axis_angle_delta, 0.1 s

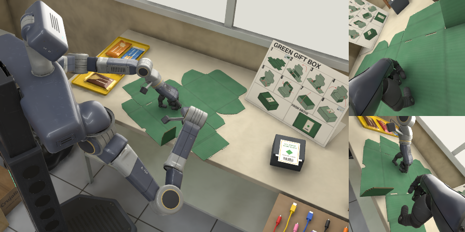R 476 -162 100, 7 10 -99, 52 84 12, 19, tips 17 23 107, 17 71 107, 6 43 74, -10 40 66, -22 39 59. L 546 46 -6, 1 -1 -100, -62 78 -1, 11, tips 16 -28 102, 18 -65 103, 6 -43 73, -10 -41 65, -21 -40 58. Base. Camera -227 -1014 1263, 43 56 -71, 81 -59 2

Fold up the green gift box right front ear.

right position: -2.2 0.5 -2.9; rotation: 0.08 0.93 0.35 0.6; gripper: 2.0; thumb: 0.0 0.1 0.0; index: 0.0 0.0 0.0; middle: 0.0 0.0 0.0; ring: 0.0 0.0 0.0; little: 0.0 0.0 0.0
left position: -0.2 0.2 -1.5; rotation: 0.47 0.88 0.04 0.8; gripper: 1.9; thumb: 0.1 0.5 0.4; index: -0.1 -0.6 0.4; middle: 0.0 0.0 0.0; ring: 0.0 0.0 0.0; little: 0.0 0.0 0.0
base: 0.0 0.0 0.0
